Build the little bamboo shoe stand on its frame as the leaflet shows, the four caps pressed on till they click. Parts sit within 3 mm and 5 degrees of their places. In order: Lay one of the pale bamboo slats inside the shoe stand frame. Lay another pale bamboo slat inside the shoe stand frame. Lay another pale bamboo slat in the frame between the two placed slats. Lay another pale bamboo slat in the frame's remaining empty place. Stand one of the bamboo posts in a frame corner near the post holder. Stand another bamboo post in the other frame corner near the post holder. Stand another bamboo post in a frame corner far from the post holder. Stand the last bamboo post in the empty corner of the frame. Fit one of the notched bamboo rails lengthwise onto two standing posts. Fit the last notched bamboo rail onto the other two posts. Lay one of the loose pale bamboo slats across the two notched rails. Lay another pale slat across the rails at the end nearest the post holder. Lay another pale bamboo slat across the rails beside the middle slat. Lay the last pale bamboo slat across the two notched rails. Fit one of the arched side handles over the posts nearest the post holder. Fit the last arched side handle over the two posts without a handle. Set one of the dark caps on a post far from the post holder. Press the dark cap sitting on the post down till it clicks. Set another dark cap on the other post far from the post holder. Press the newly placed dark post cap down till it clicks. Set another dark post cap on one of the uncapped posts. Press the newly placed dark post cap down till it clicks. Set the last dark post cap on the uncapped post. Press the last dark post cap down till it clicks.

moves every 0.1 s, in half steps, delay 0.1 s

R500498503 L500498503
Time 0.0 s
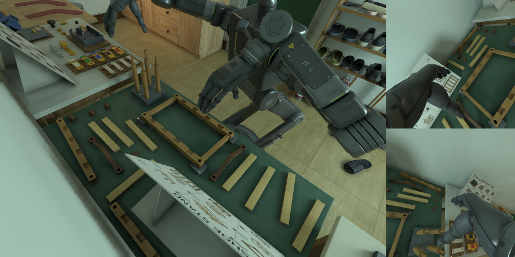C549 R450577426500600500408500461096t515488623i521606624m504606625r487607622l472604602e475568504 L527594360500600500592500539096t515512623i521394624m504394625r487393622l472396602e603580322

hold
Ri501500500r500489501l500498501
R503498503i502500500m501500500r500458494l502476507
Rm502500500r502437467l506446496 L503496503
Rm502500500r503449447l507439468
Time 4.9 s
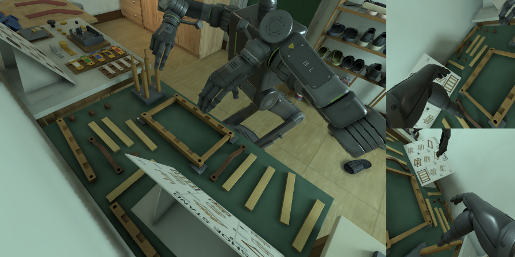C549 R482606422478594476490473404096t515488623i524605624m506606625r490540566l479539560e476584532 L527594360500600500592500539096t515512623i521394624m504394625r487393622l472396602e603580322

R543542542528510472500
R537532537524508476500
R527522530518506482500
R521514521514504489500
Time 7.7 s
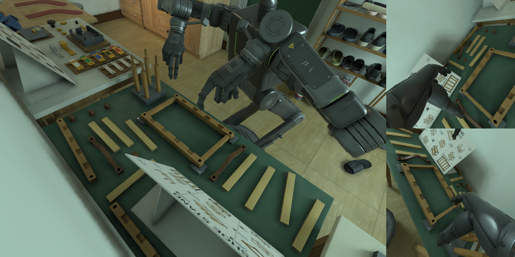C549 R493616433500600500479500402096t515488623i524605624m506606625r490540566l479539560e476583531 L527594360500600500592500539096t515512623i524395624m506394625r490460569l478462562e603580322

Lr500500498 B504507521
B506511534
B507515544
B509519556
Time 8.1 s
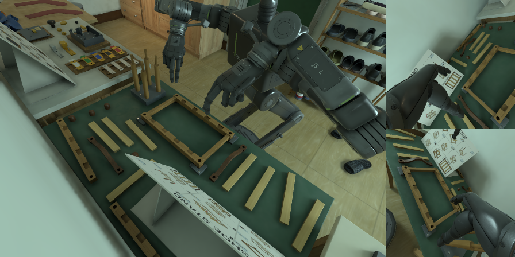C549 R494616423500600500486500401096t515488623i524605624m506606625r490540566l479539560e470583517 L534594353500600500589500545096t515512623i524395624m506394625r490460566l479461560e615580319

B510522564
B511524572
B512526576
B512528580
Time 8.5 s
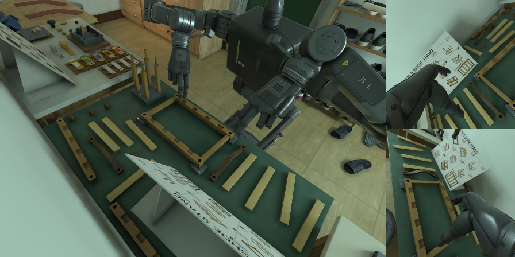C549 R503616395500600500505500400096t515488623i524605624m506606625r490540566l479539560e461583481 L555594333500600500579500561096t515512623i524395624m506394625r490460566l479461560e642580316

B512528581
B512528582
B512527580
B512525575
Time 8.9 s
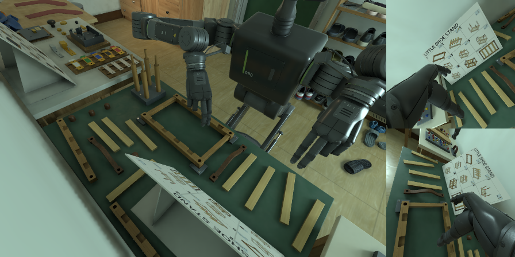C549 R522616364500600500528500404096t515488623i524605624m506606625r490540566l479539560e461583438 L587594316500600500562500578096t515512623i524395624m506394625r490460566l479461560e675580320

B511523569
B510521561
B508518552
B507514541
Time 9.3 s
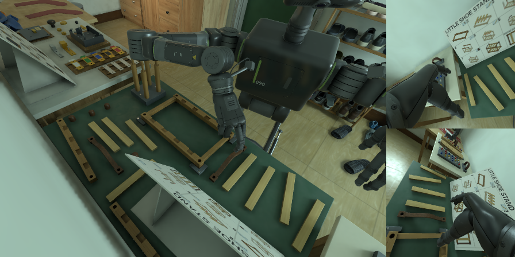C549 R541616343500600500546500411096t515488623i524605624m506606625r490540566l479539560e467583405 L614594308500600500546500589096t515512623i524395624m506394625r490460566l479461560e699580327

B505510531
B503506519
R498498502
hold
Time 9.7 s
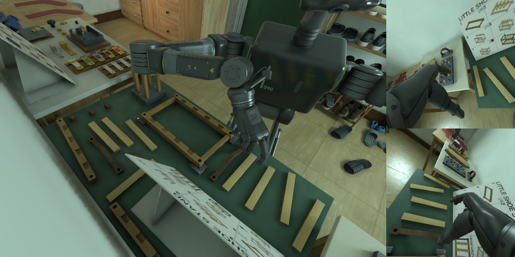C549 R551616335500600500553500415096t515488623i524605624m506606625r490540566l479539560e470583394 L626594306500600500539500592096t515512623i524395624m506394625r490460566l479461560e707580331

hold
hold
hold
L500498502 E496500
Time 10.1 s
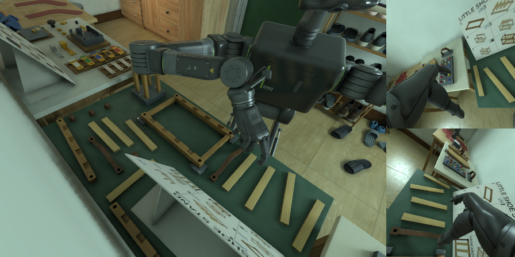C549 R550616335500600500552500415096t515488623i524605624m506606625r490540566l479539560e470583394 L626594306500600500539500592096t515512623i524395624m506394625r490460566l479461560e707580331

E478501
E448503
E413506
E383507
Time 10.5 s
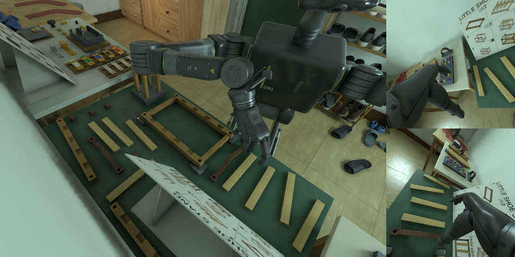C549 R550616335500600500553500415096t515488623i524605624m506606625r490540566l479539560e470583394 L626594306500600500539500592096t515512623i524395624m506394625r490460566l479461560e707580331

E366508
R499498503 E364508
E378508
E407506
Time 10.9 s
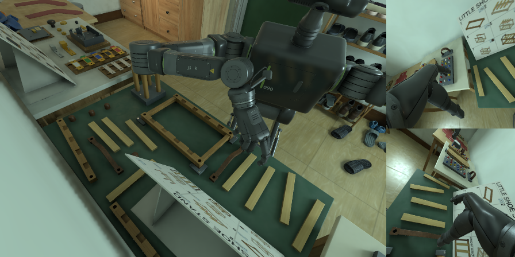C549 R550616335500600500552500415096t515488623i524605624m506606625r490540566l479539560e470583394 L626594306500600500539500592096t515512623i524395624m506394625r490460566l479461560e707580331

E444504
hold
hold
hold
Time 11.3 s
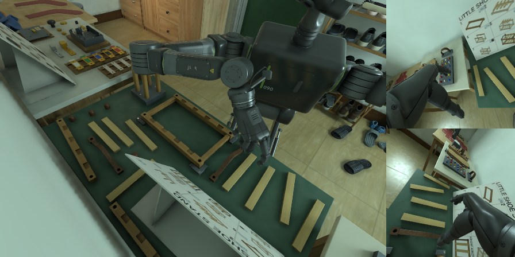C549 R550616335500600500553500415096t515488623i524605624m506606625r490540566l479539560e470583394 L626594306500600500539500592096t515512623i524395624m506394625r490460566l479461560e707580331

hold
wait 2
R498508499500498500500t500503501i500494501m500497500 L498502503500504500500t500497501i500506501m500503500
R498522496500494500500t500509501i500488501m500491500 L495506504500508500500t500491501i500512501m500509500
R494544491500488500500t500512501i500486501m500488500 L489516504500516500500t500488501i500514501m500512500
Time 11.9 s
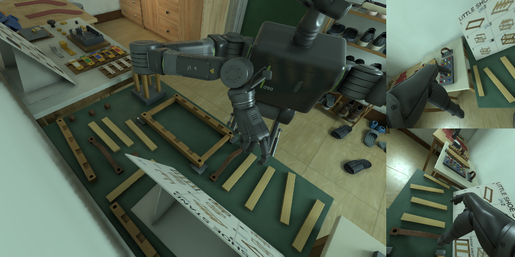C549 R550617335500600500553500415096t515489623i524602625m506605625r490540566l479539560e470584394 L625595306500600500541500591096t515511623i524398625m506395625r490460566l479461560e707580331

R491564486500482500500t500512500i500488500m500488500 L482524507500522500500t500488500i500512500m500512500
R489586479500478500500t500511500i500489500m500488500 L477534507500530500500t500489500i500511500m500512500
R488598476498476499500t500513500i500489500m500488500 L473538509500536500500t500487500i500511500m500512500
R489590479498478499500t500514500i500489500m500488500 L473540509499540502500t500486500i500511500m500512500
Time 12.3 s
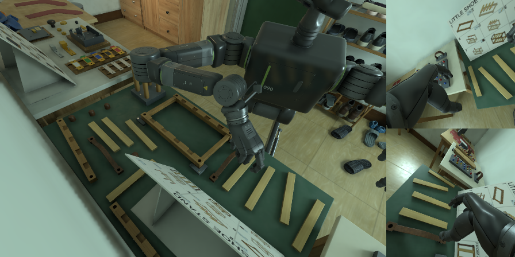C549 R548632331500600500564501423067t515504624i524585626m506589625r490540566l479539560e470594395 L622600307500600501556499583068t515496624i524415626m506411625r490460566l479461560e708583332

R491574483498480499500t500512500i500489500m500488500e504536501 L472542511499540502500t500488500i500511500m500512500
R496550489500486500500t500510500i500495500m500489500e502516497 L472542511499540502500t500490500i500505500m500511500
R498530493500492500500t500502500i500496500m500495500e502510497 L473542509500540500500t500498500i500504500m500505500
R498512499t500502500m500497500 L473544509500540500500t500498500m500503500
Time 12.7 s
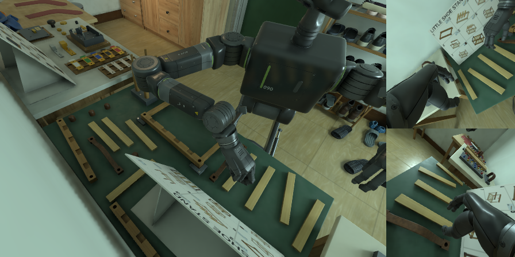C549 R547646328500600500573500431040t515519624i524574626m506574625r490540566l479539560e470599395 L616609309500600500577500564041t515481624i524426626m506426625r490460566l479461560e709586333

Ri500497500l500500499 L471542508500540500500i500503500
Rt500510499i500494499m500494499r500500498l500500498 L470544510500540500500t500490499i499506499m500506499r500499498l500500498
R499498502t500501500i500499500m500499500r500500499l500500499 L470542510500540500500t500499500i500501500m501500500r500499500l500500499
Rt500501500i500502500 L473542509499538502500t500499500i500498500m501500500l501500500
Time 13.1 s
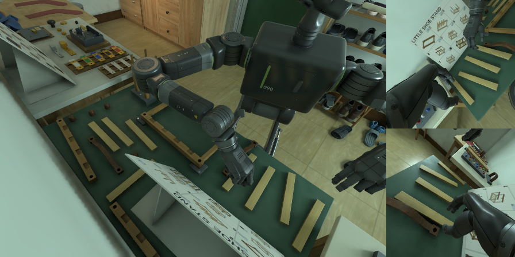C549 R547647327500600500573500432032t515523624i524569625m506571625r490540565l479539559e470600395 L610619310501600500592499540032t515477624i523431625m506430625r490460565l479461559e707589331

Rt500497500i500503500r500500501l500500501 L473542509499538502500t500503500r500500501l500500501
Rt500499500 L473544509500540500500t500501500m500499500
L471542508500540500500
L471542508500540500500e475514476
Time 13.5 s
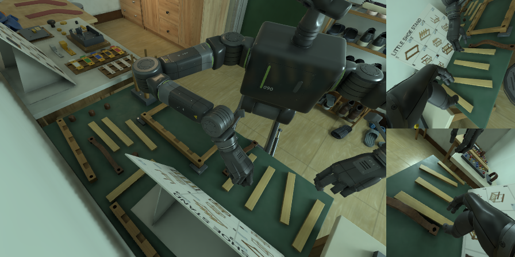C549 R547647327500600500573500432035t515522624i524572625m506572625r490540566l479539559e470600395 L605628311500600500599500514036t515478624i524427625m507428625r490459566l478461560e703593327

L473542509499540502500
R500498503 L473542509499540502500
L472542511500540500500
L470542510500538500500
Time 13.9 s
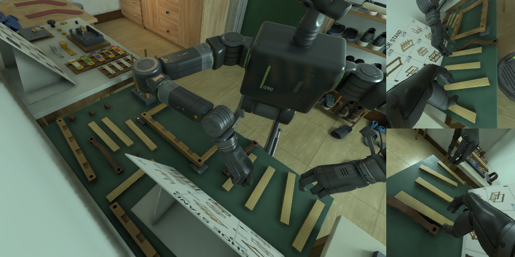C549 R547647327500600500573500432036t515521624i524572625m506572625r490540566l479539560e470600395 L599637313500600500599500486036t515479624i524427625m507427625r490459566l478461560e697597322

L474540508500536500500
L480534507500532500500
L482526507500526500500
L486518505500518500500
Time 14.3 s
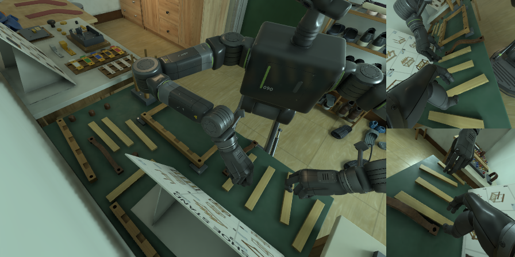C549 R547647327500600500573500432036t515521624i524572625m506572625r490540566l479539560e470600395 L594645314500600500593500462036t515479624i524427625m507427625r490459566l478461560e690602317

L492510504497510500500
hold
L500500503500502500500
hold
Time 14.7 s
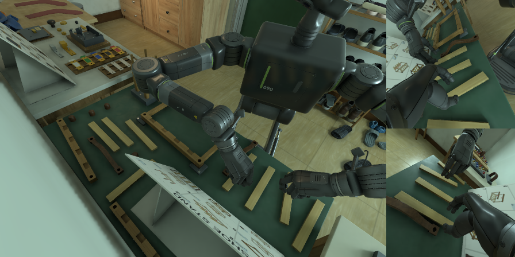C549 R547647327500600500573500432036t515521624i524572625m506572625r490540566l479539560e470600395 L593647315500600499590500456036t515479624i524427625m507427625r490459566l478461560e688603317

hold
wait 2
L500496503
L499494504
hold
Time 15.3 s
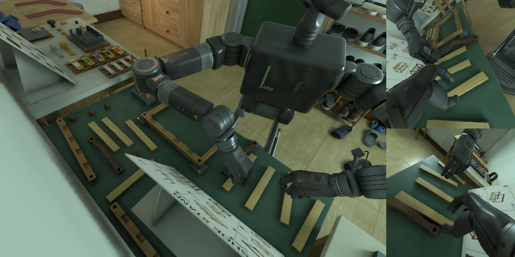C549 R547647327500600500573500432036t515521624i524572625m506572625r490540566l479539560e470600395 L593647315500600500590500456036t515479624i524427625m507427625r490459566l478461560e688603317

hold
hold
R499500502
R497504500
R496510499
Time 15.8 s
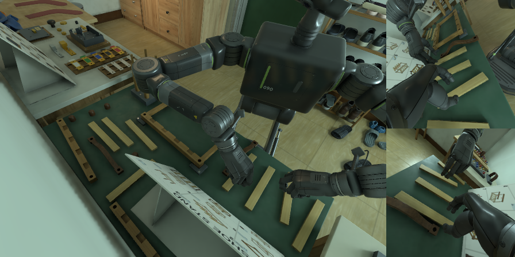C549 R547647327500600500573500432036t515521624i524572625m506572625r490540566l479539560e470600395 L593647315500600500590500456036t515479624i524427625m507427625r490459566l478461560e688602317

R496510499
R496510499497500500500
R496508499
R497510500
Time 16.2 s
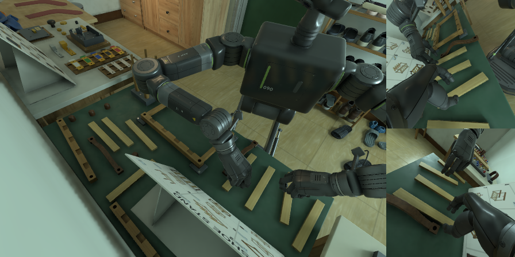C549 R546650327500600499573500432036t515521624i524572625m506572625r490540566l479539560e470601396 L593647315500600500590500456036t515479624i524427625m507427625r490459566l478461560e688602317

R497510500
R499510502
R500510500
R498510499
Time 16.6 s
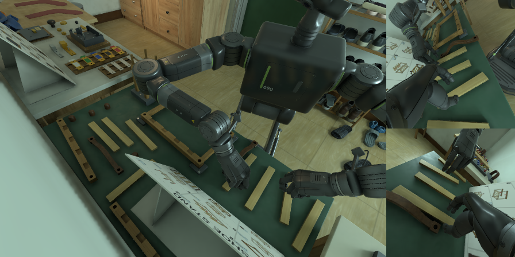C549 R545652326500600499573500432036t515521624i524572625m506572625r490540566l479539560e470603396 L593647315500600500590500456036t515479624i524427625m507427625r490459566l478461560e688602317

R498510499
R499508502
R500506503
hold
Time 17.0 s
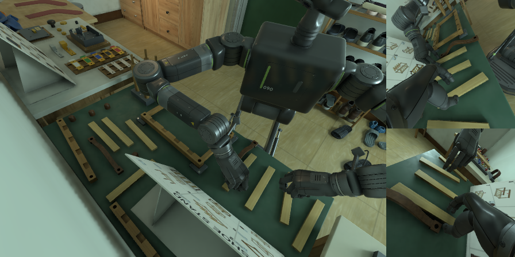C549 R545654326500600499573500432036t515521624i524572625m506572625r490540566l479539560e471604396 L593647315500600500590500456036t515479624i524427625m507427625r490459566l478461560e688602317

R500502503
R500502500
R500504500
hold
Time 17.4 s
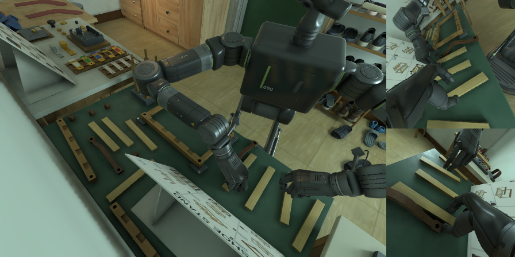C549 R545655326500600499573499432036t515521624i524572625m506572625r490540566l479539560e471604396 L593647315500600500590500456036t515479624i524427625m507427625r490459566l478461560e688602317

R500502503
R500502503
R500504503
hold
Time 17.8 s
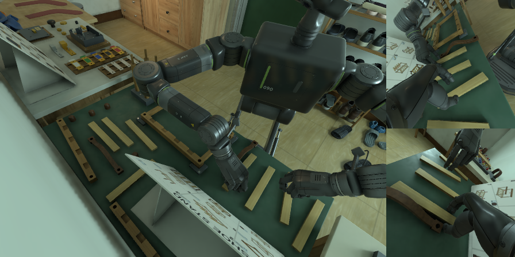C549 R545656326500600499573500432035t515522624i524572625m506572625r490540566l479539560e471604396 L593647315500600500590500456036t515479624i524427625m507427625r490459566l478461560e688602317

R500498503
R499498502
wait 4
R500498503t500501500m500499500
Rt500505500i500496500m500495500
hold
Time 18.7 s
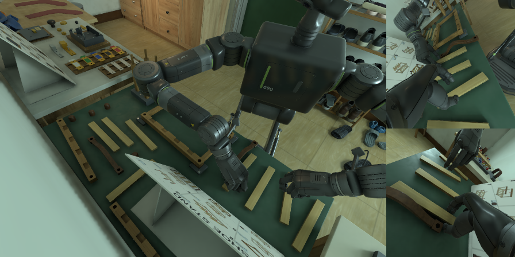C549 R545656326500600499573500432035t515522624i524572625m506572625r490540566l479539560e471604396 L593647315500600500590500456036t515479624i524427625m507427625r490459566l478461560e688602317

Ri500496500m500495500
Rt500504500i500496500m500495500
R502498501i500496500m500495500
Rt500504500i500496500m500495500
